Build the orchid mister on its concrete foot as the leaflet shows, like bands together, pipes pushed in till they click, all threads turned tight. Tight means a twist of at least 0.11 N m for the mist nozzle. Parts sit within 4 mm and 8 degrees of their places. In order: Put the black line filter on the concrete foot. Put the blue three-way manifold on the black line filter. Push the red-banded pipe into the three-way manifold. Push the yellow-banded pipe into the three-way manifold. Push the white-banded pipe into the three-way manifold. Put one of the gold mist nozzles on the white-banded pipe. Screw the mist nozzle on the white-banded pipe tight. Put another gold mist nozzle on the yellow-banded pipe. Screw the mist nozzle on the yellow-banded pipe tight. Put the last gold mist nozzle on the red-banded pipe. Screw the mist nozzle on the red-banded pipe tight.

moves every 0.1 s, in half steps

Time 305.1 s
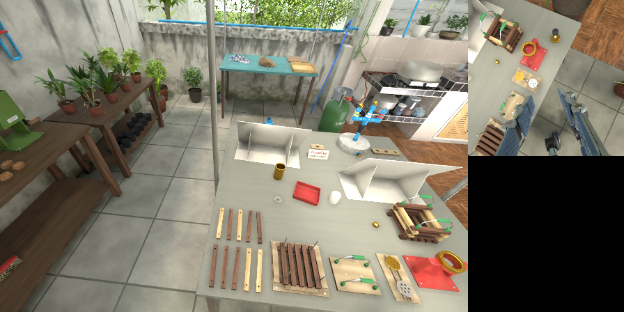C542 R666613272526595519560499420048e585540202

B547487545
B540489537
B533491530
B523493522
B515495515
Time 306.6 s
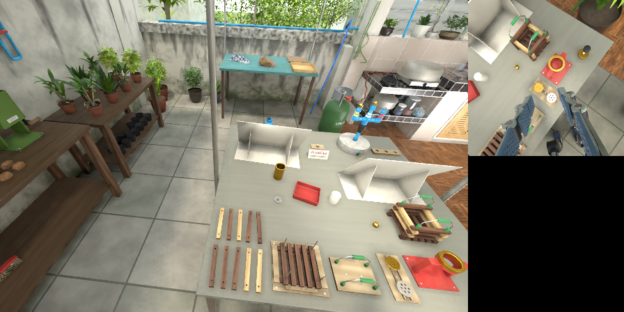C542 R675618305522594524574500432048e606541218

R503570571502492500500
R502574575504492497500
R503576577506492497500
R503574577506492497500
R503574577504490497500
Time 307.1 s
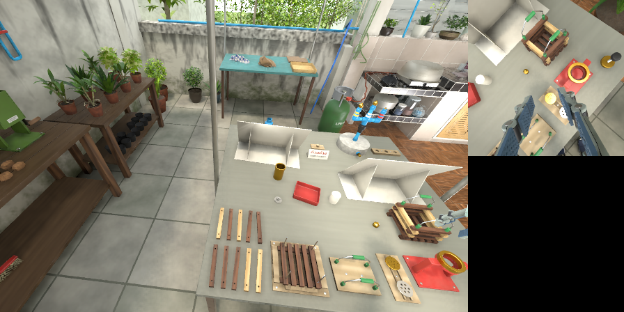C542 R675640327521593528579501439048e619549231

R502572575504492497500
R502574575506492497500
R502574573506492497500
R504576573504492497500
R503580571504492497500
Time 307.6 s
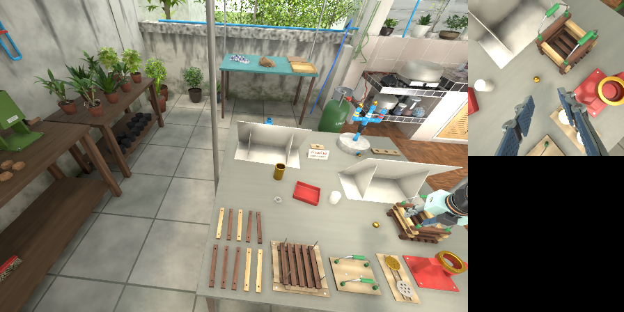C542 R676661347520592532584501446048e628562248

R503582569504492497500
R504584562502492498500
R501588559500494498500
R502592542500496498500
R503592526500498500500
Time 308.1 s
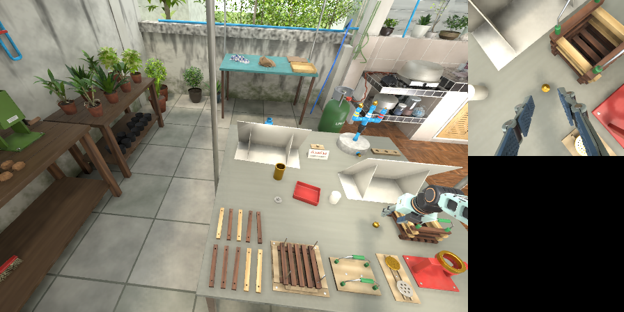C542 R676683361519593533587500450048e633581264

R502580512500498500500
R501566504
R500546500
R500534500500500500500
R500518500
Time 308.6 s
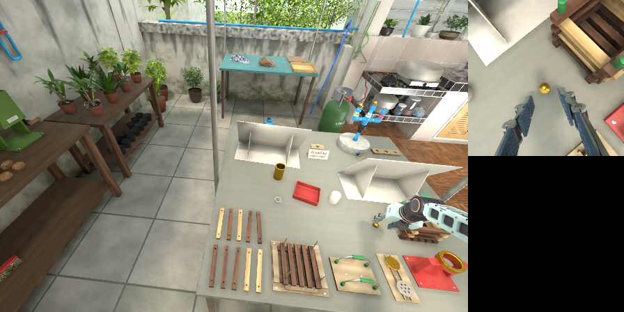C542 R676699363518593532587500451048e635591269

hold
hold
hold
R504516509
R508532519
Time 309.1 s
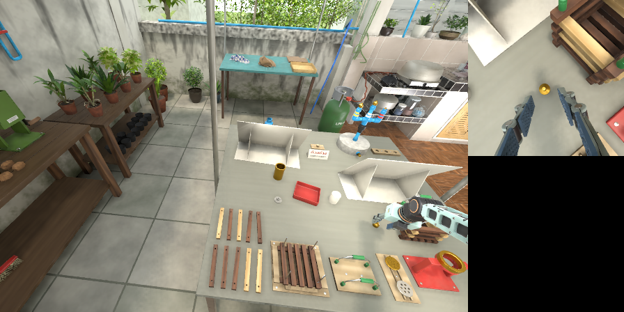C542 R676702364518593532587500451048e635593270

R510540522
R509534517
R504528511
R504522509
R503514507
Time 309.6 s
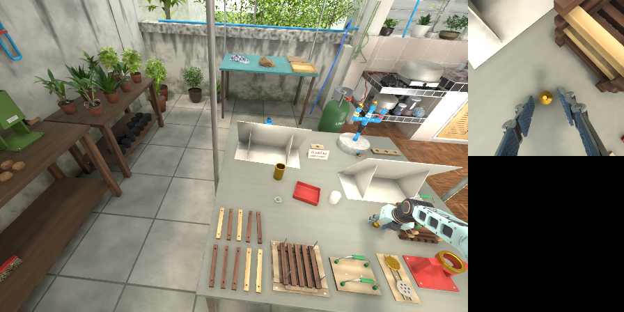C542 R678710368518593532587500451048e636603274

R503508504
R500504502
R500502500
hold
hold
R500500500500502500472
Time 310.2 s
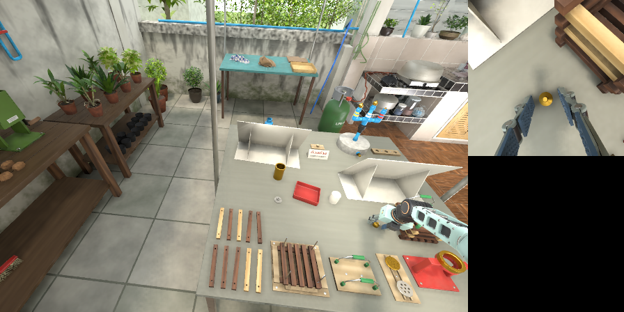C542 R679711368518593532587500451048e636604274

hold
R500500500
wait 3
R500500500500500500495
hold
hold
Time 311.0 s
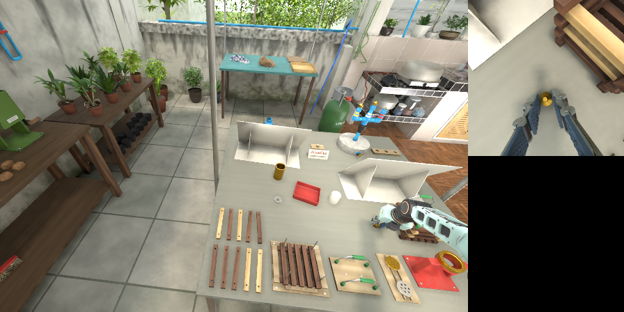C542 R679711368519593532587500450024e636604274

hold
hold
R500470500
R500436498e504460481
R500410490e503442473
R499404476
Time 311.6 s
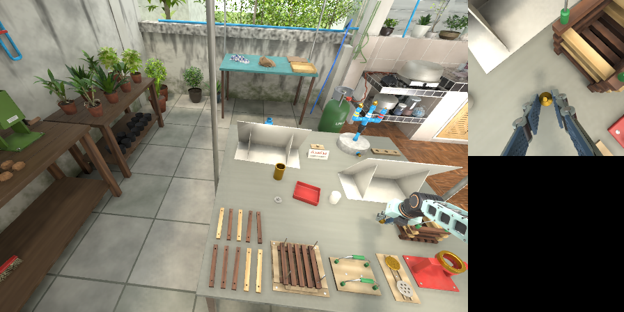C542 R679699367519593533587500450024e636596271

R496406460498504502500
R497412442498506502500
R497418433498506502500
R497420431498506502500
R495420430496508503500
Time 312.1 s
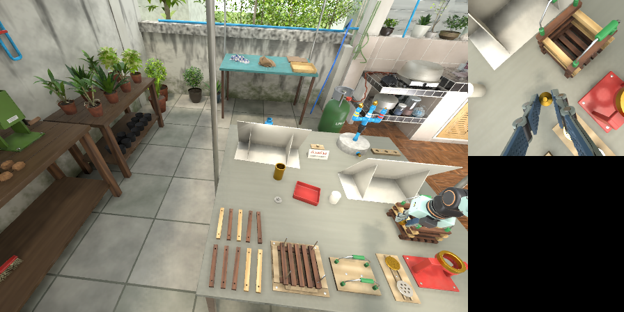C542 R678675352520593532584500446024e633573257

R495420430496508503500
R497418429496506503500
R497420429496506503500
R497420429498508500500
R495420430498508500500
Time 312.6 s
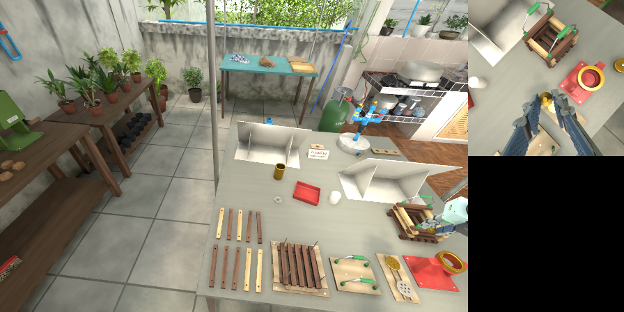C542 R677651331522593529580500440024e625555239

R495420432496506503500
R497420429496506503500
R497418429498506502500
R497418429498506502500
R495422432496508503500
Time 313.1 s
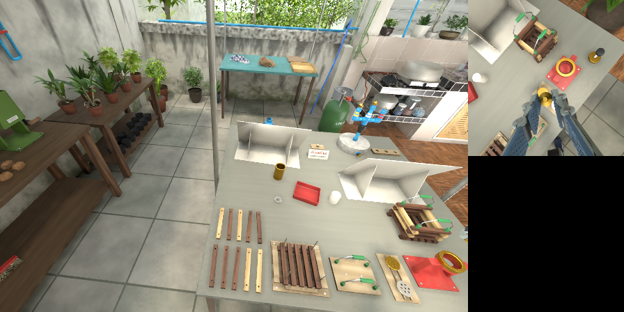C542 R676628312522594526576500435024e613544224

R496426436
R498436445498504502500
R498448456498506502500
R500464469
R500472478
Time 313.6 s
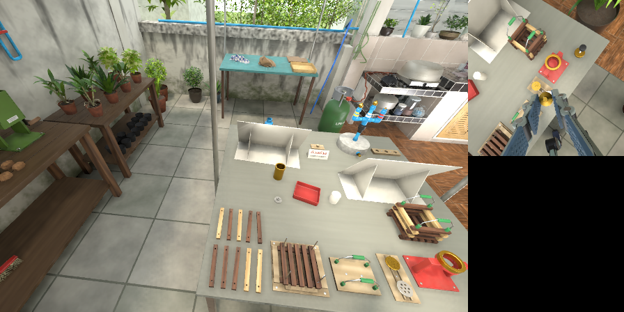C542 R675614299522595524573500432024e603540216

R502486487
R501496496
hold
hold
B499500500
B497503505
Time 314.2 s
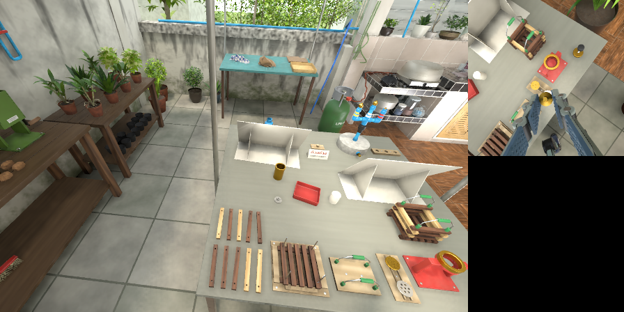C542 R675613298522595524573500432024e602540215

B492507515
B485511526
R496498501500502498500 B479515535
B473519545
B469522552
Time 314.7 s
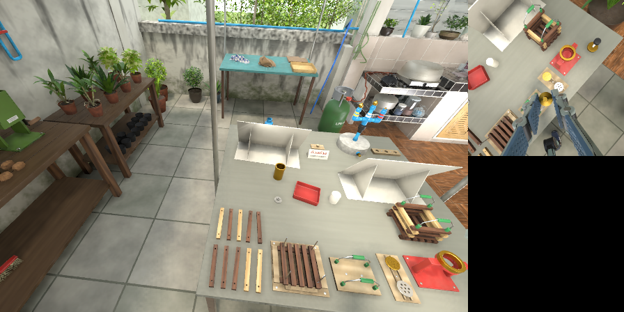C542 R653613306520595526580500440024e589540215

B464526561
B461528566
B457529571
B455531575
B454532578
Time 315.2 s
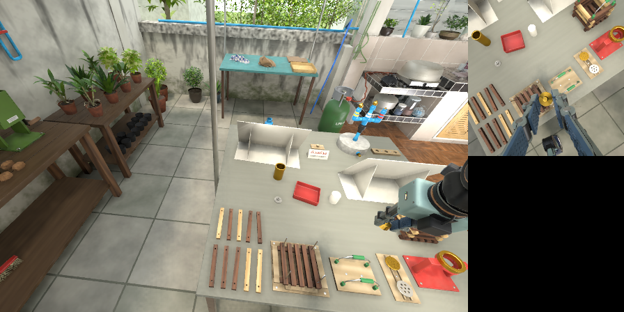C542 R596613313512595530593500462024e558540209

B453532578
B453531577
B455530576
B457529573
B460528568
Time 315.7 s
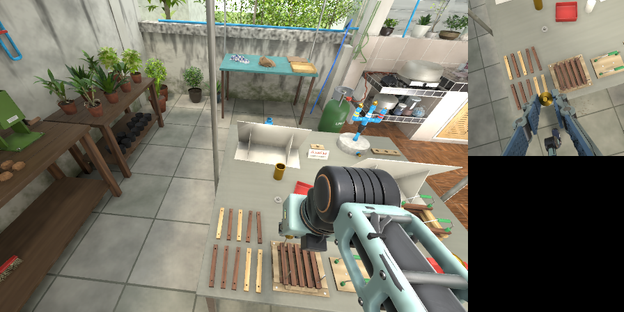C542 R533613304503595533600500491024e527540193

R502500500500498502500 B463526562
B468523554
R502500500 B473519545
B479516537
B485512527
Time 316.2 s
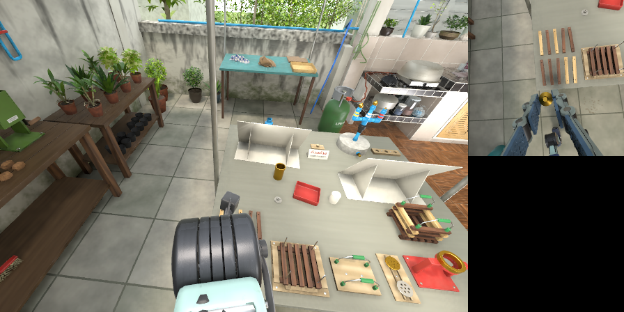C542 R493613287496594533599500511024e509540178

B491507516
B497503507
R502500502 B505504508
B514509518
B524516531
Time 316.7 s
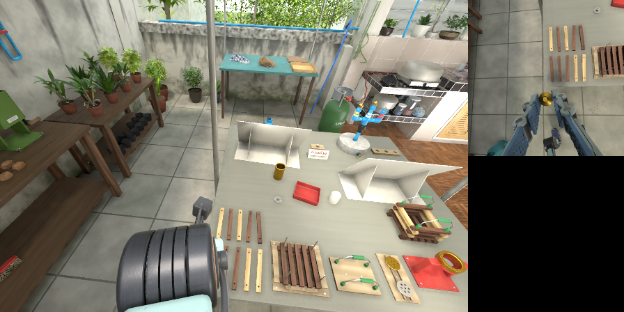C542 R485613285494594532599501516024e504540177

B532523543
B539528553
B545532560
B549536565
B550537567
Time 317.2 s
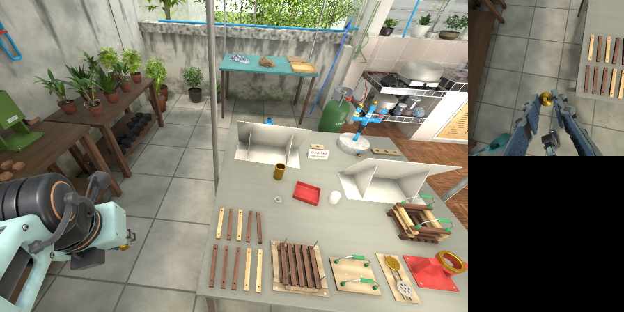C542 R435613297488595530593500536024e478540195

B551538569
B550536567
B546534562
B540529554
B534524546
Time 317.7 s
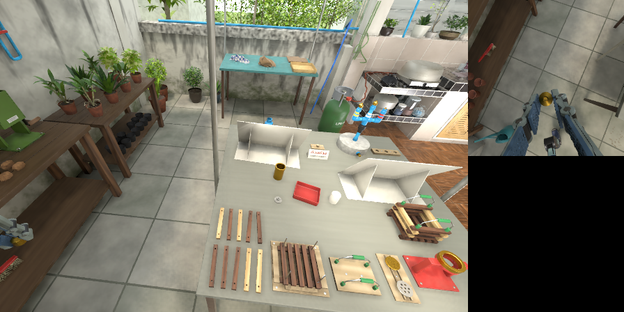C542 R381613297482595527583500556024e443540209

B526518535
B518512524
B508505511
B504502499
B507503491
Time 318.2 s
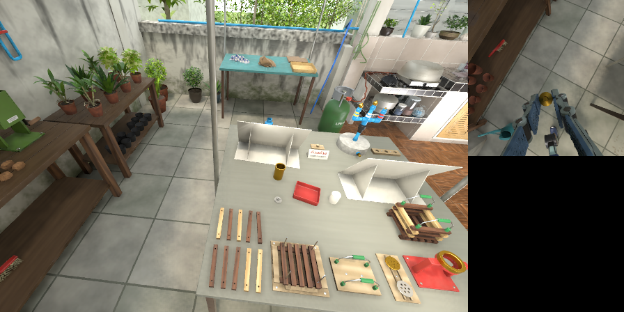C542 R358613294479594525577500564024e431540211

B515507485
B522511478
B529514472
B535516466
B541518461
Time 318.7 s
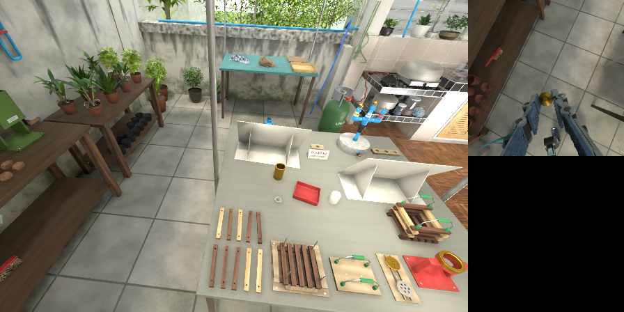C542 R356613308481594527582501557024e421540218

B547521455
B551523451
B555524447
B558525443
B562526440
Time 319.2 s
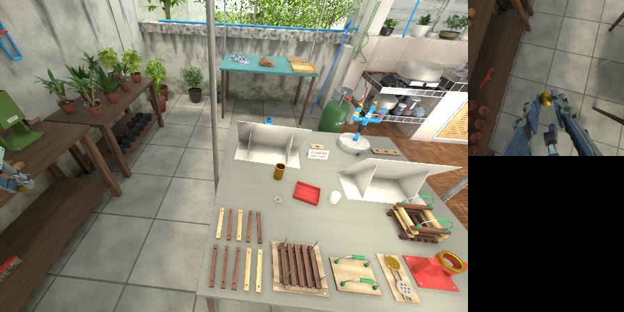C542 R353613338486594530592501540024e400540238

B563527439
B565527438
B565527437
B565527437
B563527439
